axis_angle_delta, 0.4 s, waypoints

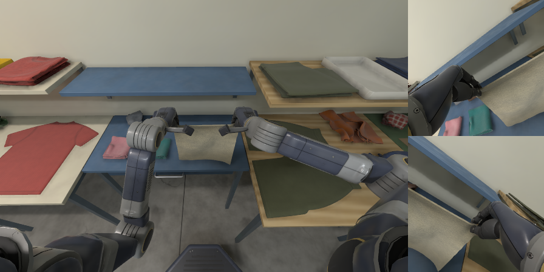R 548 -127 1079, 40 8 -91, 92 2 40, 0, tips 15 42 125, 22 55 127, 2 50 125, -12 47 122, -28 49 110. L 548 114 1078, 40 -8 -91, -92 -1 -40, 0, tips 15 -43 125, 22 -54 127, 2 -49 126, -12 -47 122, -28 -49 109. Base. Head 0 48. Camera 113 -1 1501, 67 0 -75, 0 -100 0

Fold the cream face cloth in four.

right position: 0.0 0.2 1.8; rotation: 0.21 0.86 -0.46 1.7; thumb: 0.5 4.0 -2.3; index: -0.3 -2.6 -1.3; middle: 0.3 -1.1 -0.6; ring: 0.0 0.0 0.0; little: 0.0 0.0 0.0
left position: 0.0 0.4 1.8; rotation: -0.01 0.97 -0.24 1.6; thumb: 0.6 -4.4 -2.4; index: -0.3 2.4 -1.2; middle: 0.4 1.2 -0.7; ring: 0.0 0.0 0.0; little: 0.0 -0.1 0.0
head: -0.1 0.1
